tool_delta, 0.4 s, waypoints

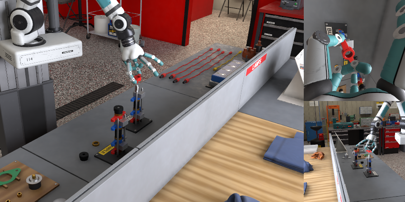R -23 596 1450, 35 93 -6, 11 -11 -99, 126, tips 0 -49 146, 108 -35 132, 67 93 132, -30 39 148, 20 6 93. Camera 1670, 2 44 90, 100 -5 0

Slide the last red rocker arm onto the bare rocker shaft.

R496501506500500500485t500516496i500500500m500500500r508480495l500500500
